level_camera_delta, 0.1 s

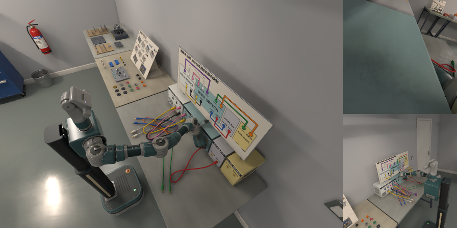R 253 1078 610, 34 94 6, 22 -1 -98, 5, tips 11 34 123, 15 65 127, 6 45 63, -10 44 56, -22 42 51. Base. Camera 1979, 0 76 65, 100 -1 0

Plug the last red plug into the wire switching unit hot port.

R487481498500499500505t502496501i500502499m500500502r500499502l500499501 B500500500
